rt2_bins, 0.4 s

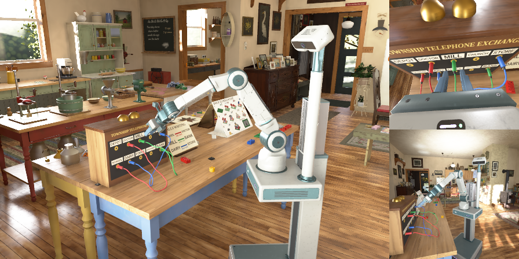R 713 -72 258, 57 -48 -67, -64 -77 0, 28. Base. Camera 508 1581 746, -2 -96 -27, -100 3 -1

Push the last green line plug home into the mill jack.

0 99 151 165 128 128 128 190 128 128 128
